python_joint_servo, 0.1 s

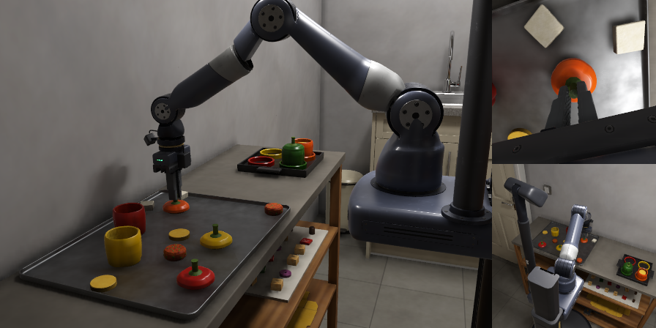R joints -10 61 61 0 58 10, 623 101 50, -1 0 -100, 1 -100 0, 12. Torso joints 580. Base. Camera -5 1082 461, 38 -88 -28, -92 -39 -3
arm.servo_j([-0.176, 1.063, 1.069, 0.003, 1.013, 0.168])
arm.gripper.move(0.012)
torso.move(0.580)
base.move(0.000, 0.000, 0.000)

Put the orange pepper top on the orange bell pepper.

arm.servo_j([-0.173, 1.026, 1.073, 0.002, 1.047, 0.165])
arm.gripper.move(0.009)
